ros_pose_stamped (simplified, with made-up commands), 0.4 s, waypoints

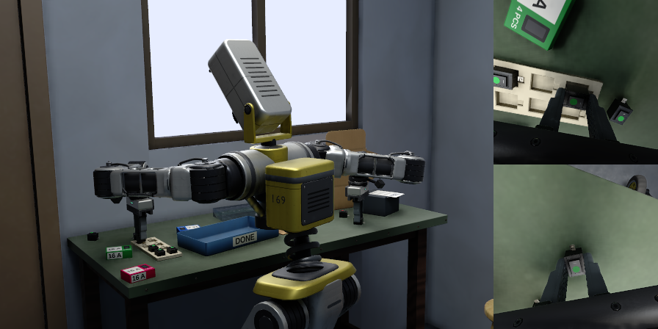R 118 -568 23, 0 0 -100, -28 96 0, 23. L 518 90 40, 0 0 -100, 97 -26 0, 30. Base. Camera -998 1183 557, 68 -72 -16, -73 -68 -3
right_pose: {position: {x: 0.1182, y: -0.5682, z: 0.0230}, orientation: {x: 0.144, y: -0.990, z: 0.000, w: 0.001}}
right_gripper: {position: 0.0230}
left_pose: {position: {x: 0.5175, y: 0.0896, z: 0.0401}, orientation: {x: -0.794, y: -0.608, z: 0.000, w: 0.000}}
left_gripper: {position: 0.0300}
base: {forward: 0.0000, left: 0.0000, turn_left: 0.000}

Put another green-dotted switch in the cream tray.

right_pose: {position: {x: 0.1177, y: -0.5682, z: 0.0233}, orientation: {x: 0.144, y: -0.990, z: 0.000, w: 0.001}}
right_gripper: {position: 0.0170}
left_pose: {position: {x: 0.5175, y: 0.0896, z: 0.0281}, orientation: {x: -0.792, y: -0.610, z: 0.000, w: 0.001}}
left_gripper: {position: 0.0240}
base: {forward: 0.0003, left: 0.0001, turn_left: 0.001}
